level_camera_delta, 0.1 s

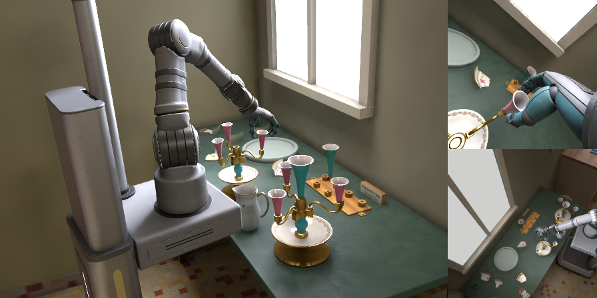R 88 540 1412, -4 99 13, 97 1 26, 48, tips 13 9 104, 20 70 105, 6 70 105. Base. Camera 761, -3 38 92, 100 7 0

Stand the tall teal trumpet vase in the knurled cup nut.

R501473500500500500516t500492500i500508500m500508500 B500500500
